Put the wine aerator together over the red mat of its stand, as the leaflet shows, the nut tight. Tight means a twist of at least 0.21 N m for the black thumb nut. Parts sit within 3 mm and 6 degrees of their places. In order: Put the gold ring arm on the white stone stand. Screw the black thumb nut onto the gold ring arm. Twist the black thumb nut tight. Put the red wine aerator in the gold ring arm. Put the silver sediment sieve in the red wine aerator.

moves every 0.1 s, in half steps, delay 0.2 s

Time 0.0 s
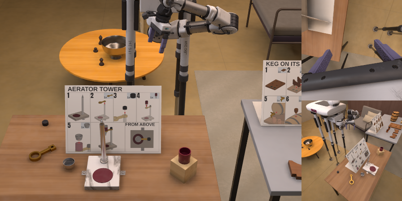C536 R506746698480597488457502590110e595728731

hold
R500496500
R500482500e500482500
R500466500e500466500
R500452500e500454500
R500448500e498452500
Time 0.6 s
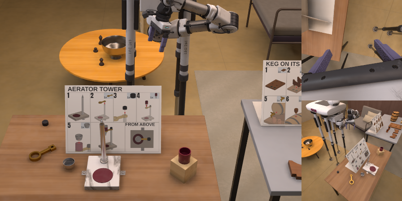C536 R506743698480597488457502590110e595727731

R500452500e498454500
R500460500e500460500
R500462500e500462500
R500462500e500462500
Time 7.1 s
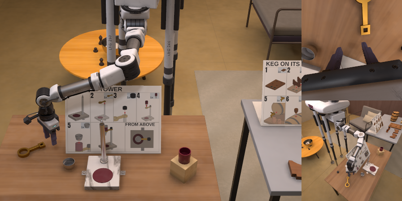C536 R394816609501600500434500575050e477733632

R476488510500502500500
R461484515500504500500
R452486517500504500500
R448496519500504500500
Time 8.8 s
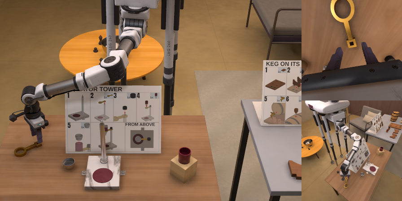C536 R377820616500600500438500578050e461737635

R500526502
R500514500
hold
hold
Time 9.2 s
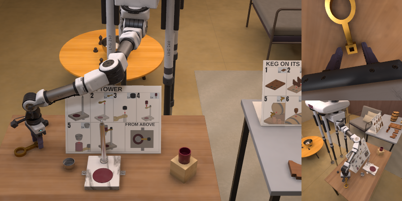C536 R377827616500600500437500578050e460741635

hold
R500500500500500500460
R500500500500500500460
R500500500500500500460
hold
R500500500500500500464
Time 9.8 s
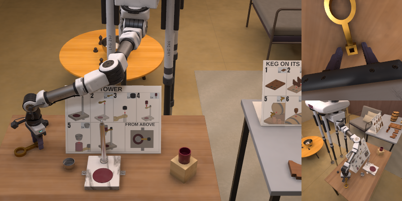C536 R377827615500600500437500578043e460741635

hold
R504490499
R509472496
R522450492500496500500
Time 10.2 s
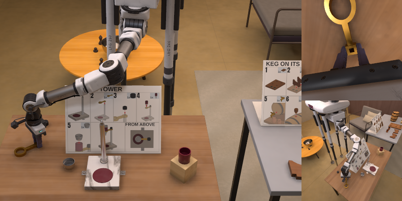C536 R377827615500600500437500578025e460741635

R537432487500488500500
R551418479500480500500e561462487
R559408477502476500500e565456488
R566406476502474500500
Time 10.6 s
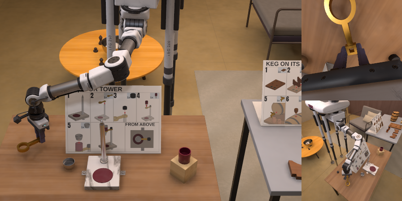C536 R383816613500600499433500574025e466735634

R566404474500470500500
R570410474500468498500
R572410473500468498500
R574414473500468500500
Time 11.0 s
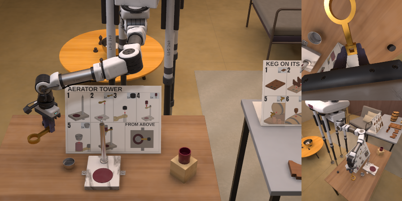C536 R396797608500600499419500559025e480725632

R577414472500468500500
R581418468502468500500
R584424467502468500500
R588432466500468500500
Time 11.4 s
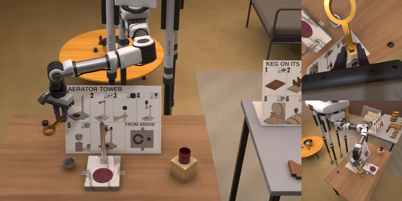C536 R412778602500600499408500539025e494714634

R592438466500468498500
R596448463500470498500
R599462462500474500500
R592478464500478500500
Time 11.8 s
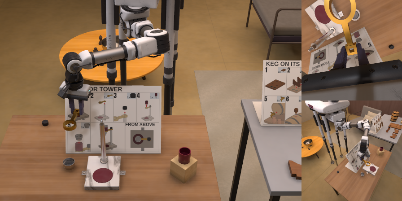C536 R431765595500600500401500516025e508706639

R579492470500482500500
R561504477500486500500
R546510484500490500500
R529508489
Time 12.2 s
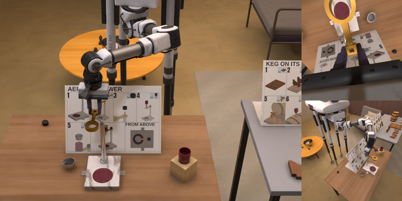C536 R449761588500600500400500501025e519704644

R513504494498498498500
hold
hold
hold
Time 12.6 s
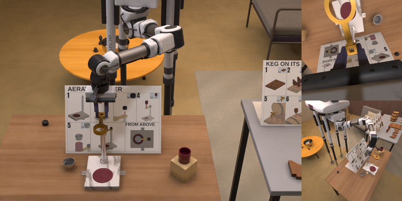C536 R454762587500600500400500497025e522704645

R498502500
R498506502
R498508502
R498510500
R498510500
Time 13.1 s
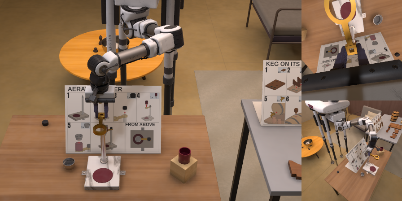C536 R454763587501600500400501497025e522705645

R500512500
R500512500
R500510500
R500510500
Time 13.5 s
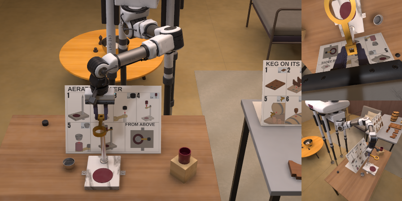C536 R454765587501600500400501497025e522706645

R500510500
R500510500
R500510500
R502510500
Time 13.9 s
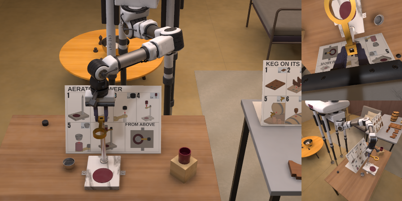C536 R454767587501600500400501497025e522707645

R502510498
R500512500
R500512500
R500508500
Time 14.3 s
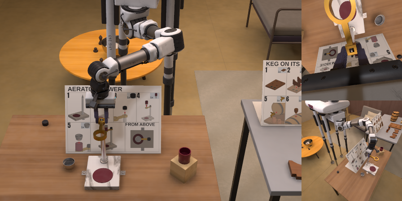C536 R454770587500600500400500497025e522708645

hold
hold
R500500500500500500527
hold
hold
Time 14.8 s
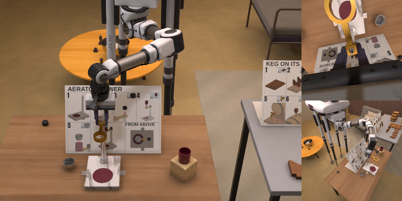C536 R454771587500600500400500497025e522708644

hold
hold
hold
R500498500
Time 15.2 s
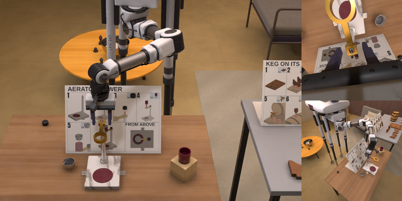C536 R454771587500600500400500497052e522708644

R500482500
R494462497500498500500
R470452484500494500500
R440454472500490500500
R412466481500482500500
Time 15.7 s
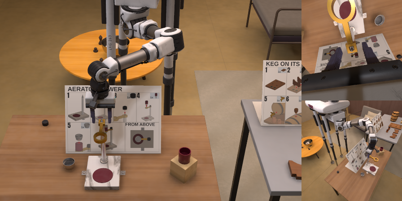C536 R454768586500600500400500497052e522707645

R396482503500478500500
R391498526500476500500
R394512543500474500500
R400522555500472500500
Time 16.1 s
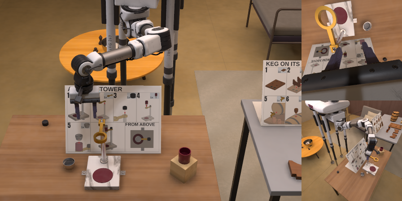C536 R437761583501600500401501485052e507704640

R407530562498470500500
R412534569498470502500
R417536574500470502500e457512492
R422540577502468500500
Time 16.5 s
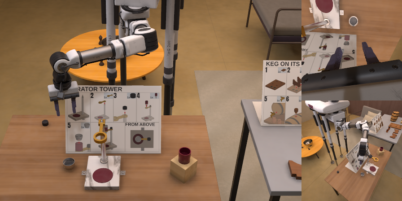C536 R416765594501600500406501466052e494703637

R426542580502468500500
R430544582500470500500
R433544585500470502500
R439546588500470502500
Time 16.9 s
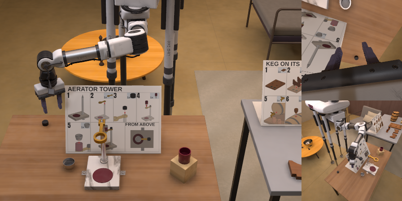C536 R399773610501600500416501445052e484705635

R444548591500470500500
R450550594502472500500
R456548595502474500500
R465544587500478500500
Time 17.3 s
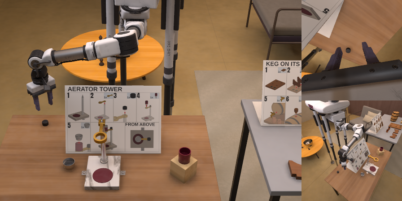C536 R386783628501600499430500428052e474707635

R473538578500482500500
R484530564500486500500
R489522547500490500500
R495512526
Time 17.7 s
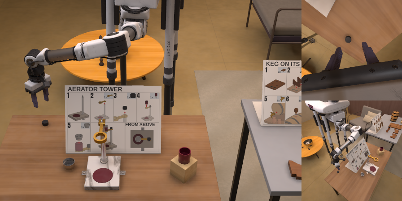C536 R378792646501600500443500418052e464709636

hold
hold
hold
Re497488504
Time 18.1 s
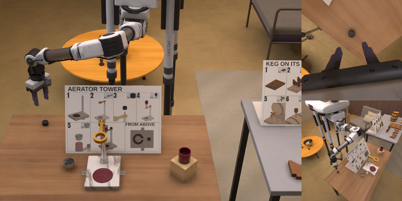C536 R377795653501600500447500415052e461710637

Re489458514
Re481434525
R500498502e478428530
Re475432534
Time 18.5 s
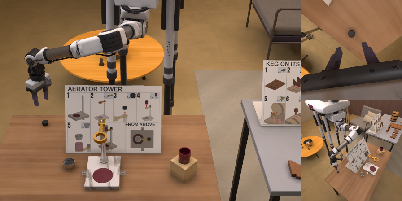C536 R377795653501600500447500415052e460706638

Re475436538
Re472442540
R498498500500500502500e480454533
Re488476518
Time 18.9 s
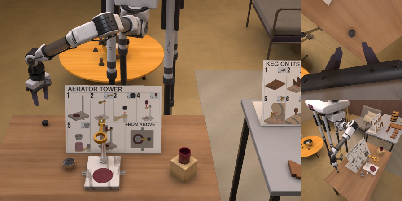C536 R377795653501600500447500415052e454692645

hold
hold
hold
R502528498e503530482
R507558497e505562464
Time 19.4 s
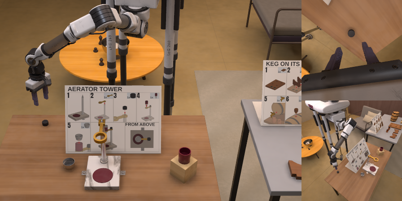C536 R377795653501600500447500415052e451686650

R507584495e507592454
R503594496e501594462
R502590500e490576478
R502576500
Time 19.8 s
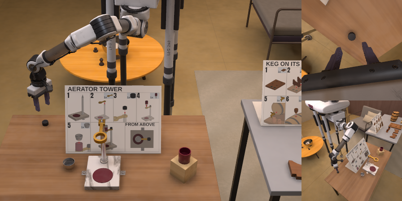C536 R378805653501600500447500415052e452697644

R500558500
R500546498
R500534500
R500526500
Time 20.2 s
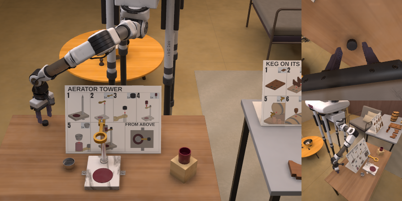C536 R378821652501600500447500415052e450710640

R500514500
hold
hold
hold
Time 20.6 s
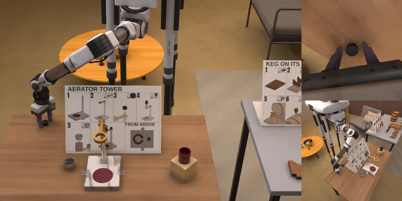C536 R378827652500600500447500415052e448713640

R500500500500500500460
R500500500500500500460
R500500500500500500460
R500500500500500500460
R500500500500500500465
hold
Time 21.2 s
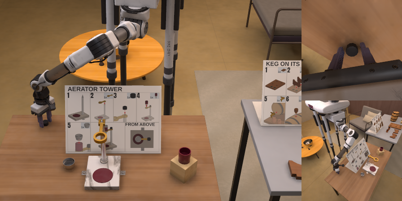C536 R378827652500600500447500415035e448713640

R501490496
R502476488
R506458471500498500500
R509444451500494500500
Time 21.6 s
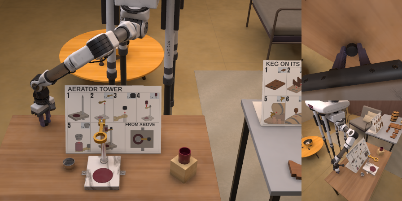C536 R378827652500600500447500415028e448713640

R515432434500490500500
R520424426500490500500
R527420422500488500500
R531418420500486500500
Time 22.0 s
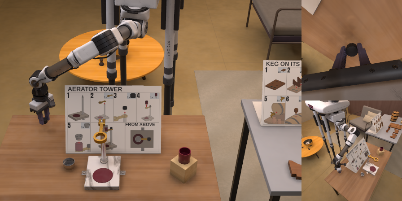C536 R380816643500600500450500413028e455707639

R535420423500486498500e559488491
R539420424500486498500
R544424427500486500500
R550424428500486500500e555482500
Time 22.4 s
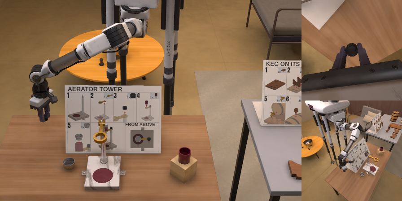C536 R386798627500600499458500409028e466701638

R556426431500484500500e560496497
R562430432500484498500e560504497
R567434433500484498500e559500501
R575436439500486500500e558496503
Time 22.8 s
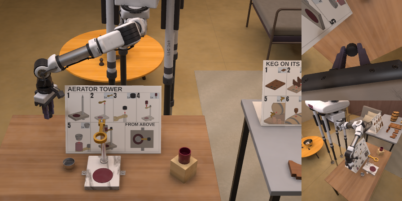C536 R397782612500600500468500405028e479698638

R580442442500486500500e562504504
R588448445500486500500e564500508
R595456451500486498500e563496512
R601464458500486498500e569508511
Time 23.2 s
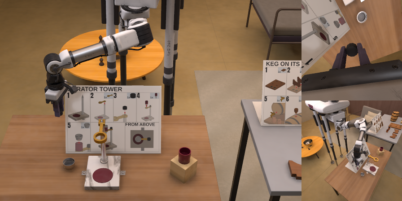C536 R412769599500600500479500402028e491698638

R604476465500486498500e573512514
R605488471500488500500
R597496480500490500500
R581502489500492500500
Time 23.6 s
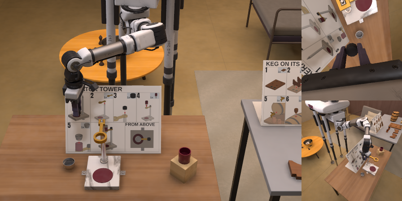C536 R433761589501600500489500401028e506699641

R562506493500494498500
R547508497500496498500
R531506500
R514504501500498500500
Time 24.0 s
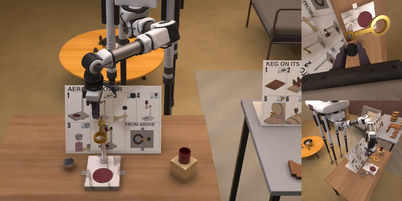C536 R450761587501600500495500400028e518699645

hold
hold
hold
R500502500
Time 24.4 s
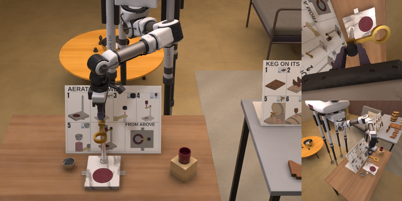C536 R454762587501600500496500400028e520699647

R500506500
R500510500502500502500
R500510500
R502508498
R500508500
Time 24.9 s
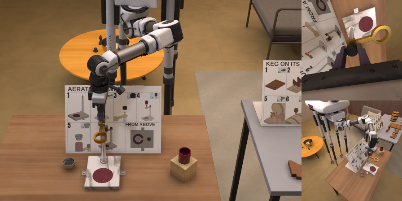C536 R454763587501600501496501400028e520699646

R500510500
R500510500
R500510500
R500510500
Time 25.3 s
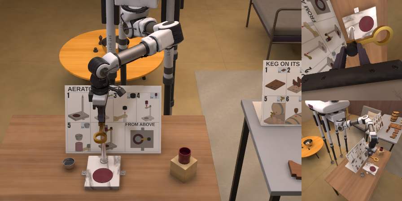C536 R454765586500600501496501400028e521700646

hold
R500502500
hold
hold
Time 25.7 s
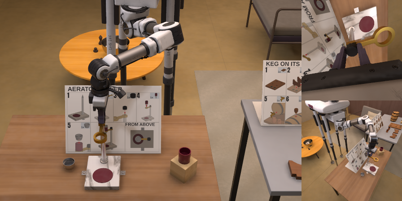C536 R454767587500600501496501400028e521701646

R500502500500544500500
R500502500500590500500
R500502500500610500500
R500502500500610500500
R500502502500612500500
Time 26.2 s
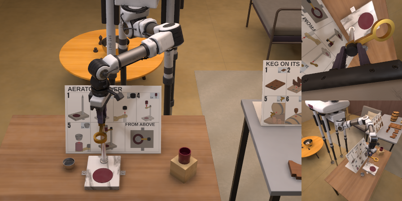C536 R454767586500600501466501406028e521703646

R502502502500612500500
R502502502500612500500
R503502505500612500500
R503502505500612500500
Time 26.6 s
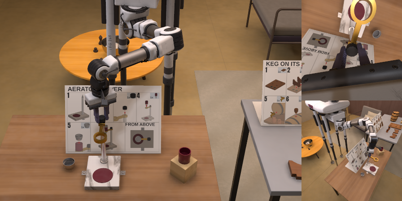C536 R454767586501600501409501459028e522707645

R503502505500612500500
R505502505502612500500
R506502503502612498500
R507502503500612498500
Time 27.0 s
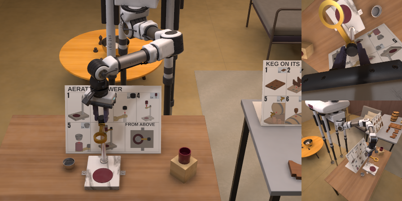C536 R454767586500600500407500537028e522710644

R507502503500610498500
R510502502502610498500e504522499
R510502502502612498500
R510502502500612498500
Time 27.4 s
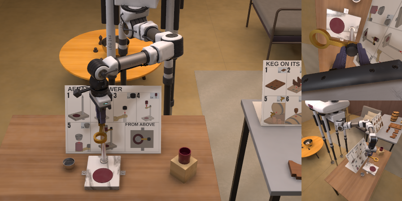C536 R453767586500600500462500593028e523713643

R510502500500610498500
R510502500500610498500
R509502498500610498500
R509502498500612498500
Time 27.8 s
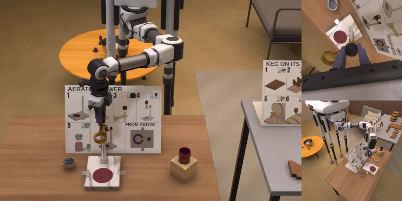C536 R453767587500600501540500591028e523717643

R509502498500612500500
R509502496500610500500
R507502495498610500500
R507502495498610500500
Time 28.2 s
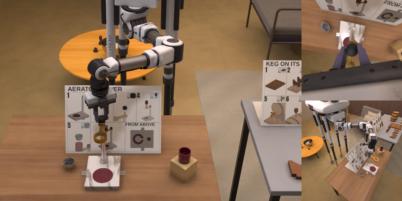C536 R454767587500600501594500534028e523718643

R505502495500604500500
R505502495500566500500
R505502495500526500500
hold
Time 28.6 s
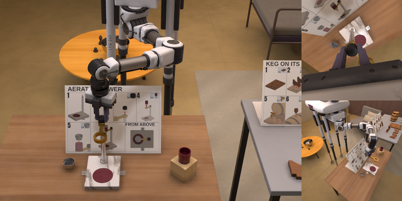C536 R454767587501600501591500458028e523720642

R503502496
R500500498500500500500
hold
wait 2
R500500500
